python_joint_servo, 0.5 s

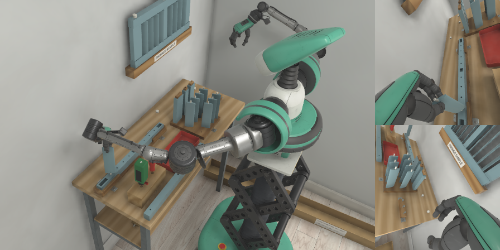R joints 101 97 -84 93 117 -79 -49, 398 -480 318, 0 0 -100, 70 72 0, 37, tips 14 21 124, 24 73 125, 6 74 126, -10 40 66, -22 39 60. L joints 74 54 -57 50 103 -84 -67, 562 429 215, -4 1 -100, -52 85 3, 5, tips 15 -38 124, 22 -58 124, 4 -57 121, -10 -40 67, -22 -39 60. Torso joints 329. Base. Camera -171 1174 1291, 33 -66 -68, -86 -50 6
right.servo_j([1.759, 1.685, -1.466, 1.621, 2.048, -1.381, -0.850])
right.gripper.move(0.037)
right.move_thumb(0.014, 0.021, 0.124)
right.move_index(0.024, 0.073, 0.125)
right.move_middle(0.006, 0.074, 0.126)
right.move_ring(-0.010, 0.040, 0.066)
right.move_little(-0.022, 0.039, 0.060)
left.servo_j([1.294, 0.950, -0.991, 0.864, 1.804, -1.461, -1.170])
left.gripper.move(0.005)
left.move_thumb(0.015, -0.038, 0.124)
left.move_index(0.022, -0.058, 0.124)
left.move_middle(0.004, -0.057, 0.121)
left.move_ring(-0.010, -0.040, 0.067)
left.move_little(-0.022, -0.039, 0.060)
torso.move(0.329)
base.move(0.000, 0.000, 0.000)

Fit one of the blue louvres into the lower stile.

right.servo_j([1.759, 1.684, -1.466, 1.620, 2.048, -1.381, -0.851])
right.gripper.move(0.038)
right.move_little(-0.021, 0.039, 0.060)
left.servo_j([1.279, 0.926, -0.994, 0.834, 1.792, -1.445, -1.177])
left.gripper.move(0.000)
left.move_thumb(0.016, -0.044, 0.122)
left.move_index(0.021, -0.054, 0.123)
left.move_middle(0.005, -0.055, 0.121)
left.move_little(-0.021, -0.039, 0.060)
